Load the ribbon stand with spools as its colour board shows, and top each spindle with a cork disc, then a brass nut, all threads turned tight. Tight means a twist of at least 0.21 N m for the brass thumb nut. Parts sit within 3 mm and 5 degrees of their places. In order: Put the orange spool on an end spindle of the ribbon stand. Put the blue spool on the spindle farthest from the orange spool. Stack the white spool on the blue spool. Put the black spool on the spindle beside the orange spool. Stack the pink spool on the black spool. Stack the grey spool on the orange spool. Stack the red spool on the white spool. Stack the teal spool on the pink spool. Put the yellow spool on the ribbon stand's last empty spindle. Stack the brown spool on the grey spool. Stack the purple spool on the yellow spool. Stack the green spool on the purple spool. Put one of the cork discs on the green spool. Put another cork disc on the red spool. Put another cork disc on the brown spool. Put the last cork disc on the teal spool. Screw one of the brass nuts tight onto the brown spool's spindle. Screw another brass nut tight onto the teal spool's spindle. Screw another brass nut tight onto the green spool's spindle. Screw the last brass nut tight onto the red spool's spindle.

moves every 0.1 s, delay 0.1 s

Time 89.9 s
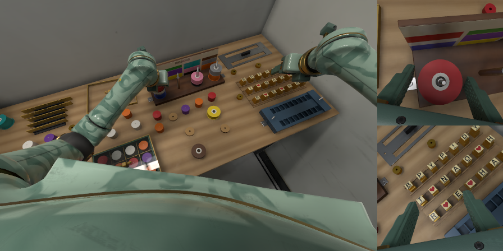C564 R583600354508582557599500486065e619564264 L463625360498587550600500504072e417600283

L500490499
L499480499e507500503
L492469498500499500500e507499504
L482464496500498500500e502499503
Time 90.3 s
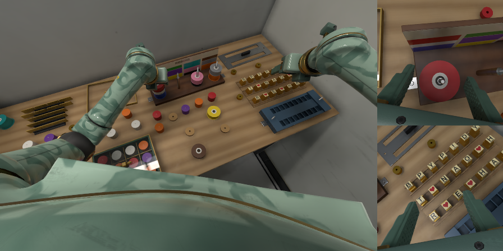C564 R583600354508582557599500486065e619564264 L462619360498587550600500504072e419600284

L466477493500494500500
L452494491501490500500
L446503489501488500500
L445505489501487501500e472500477
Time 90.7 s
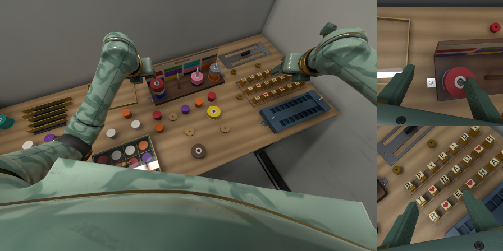C564 R583600354508582557599500486065e619564264 L449611357494586550599500513072e414600281

L446506489501486501500e475500476
L446506489501485501500e475498476
L446506488501485501500e477496477
L446505488501484501500e479496478
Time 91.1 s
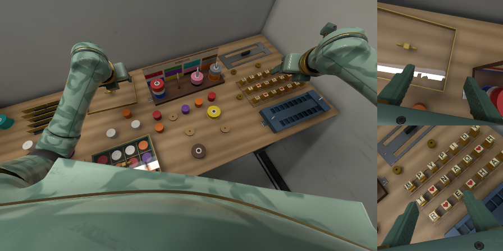C564 R583600354508582557599500486065e619564264 L422614352482585549594500535072e399599267

L446505488501482501500e482496479
L446506488501482501500e485495481
L446506488501482501500e487495482
L445506487501481501500e489495484
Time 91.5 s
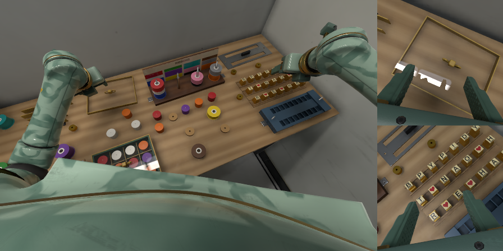C564 R583600354508582557599500486065e619564264 L399616346469584544581500558072e392597259

L446505487501481502500e490495487
L447505487501481502500e491496490
L446505487501481502500e493496492
L446506487501481501500e493495494
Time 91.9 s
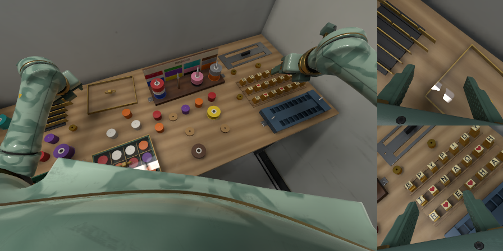C564 R583600354508582557599500486065e619564264 L375618341455583535561500579072e388595254

L447505487501482501500e493494497
L447506487500482502500e493494499
L447505487500483502500e492493502
L448505487500483502500
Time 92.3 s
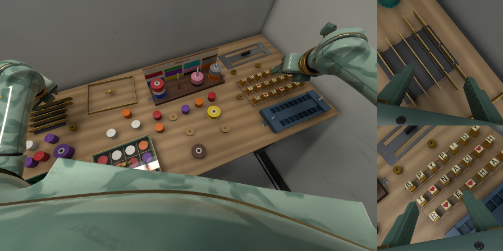C564 R583600354508582557599500486065e619564264 L351621335446581522538500593072e384592253

L447505486500484502500
L447505487500485502500
L448505487500486502500
L449506487501487501500
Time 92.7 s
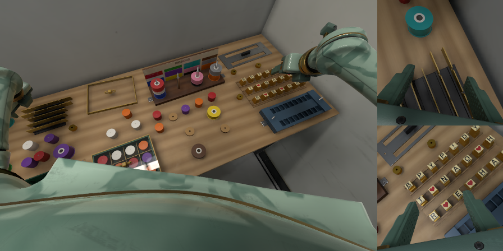C564 R583600354508582557599500486065e619564264 L331623330441580510518501598072e381588255

L449505487501489501500
L452504489500490501500
L463503491500493501500
L475502494500496501500
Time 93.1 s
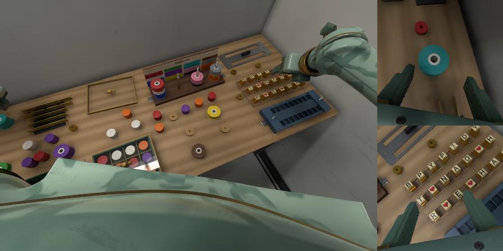C564 R583600354508582557599500486065e619564264 L307626324439579499498500600072e375579262

L487501497
hold
hold
hold
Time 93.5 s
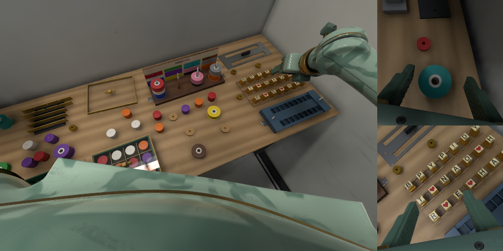C564 R583600354508582557599500486065e619564264 L302626323439579498496500600072e374578263

hold
hold
L501500500
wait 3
L499508498
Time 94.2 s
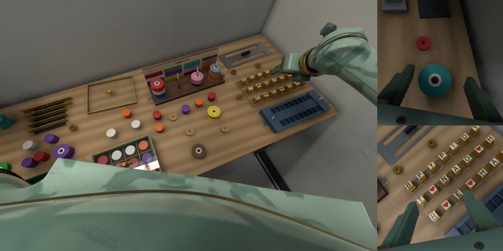C564 R583600354508582557599500486065e619564264 L302626323439579498496500600072e374578263

L497515496
L498518497
L499518499
L500515500
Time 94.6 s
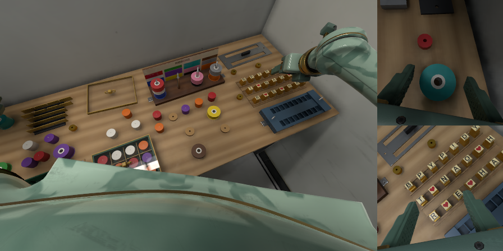C564 R583600354508582557599500486065e619564264 L301632322439579498496500600072e375579264

L500510500
hold
hold
hold
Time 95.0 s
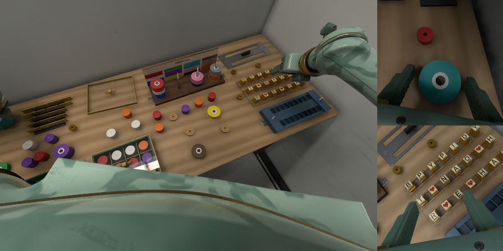C564 R583600354508582557599500486065e619564264 L301637322439579498496500600072e376579265

hold
L501500500500499500478
hold
L500500500500500500500
hold
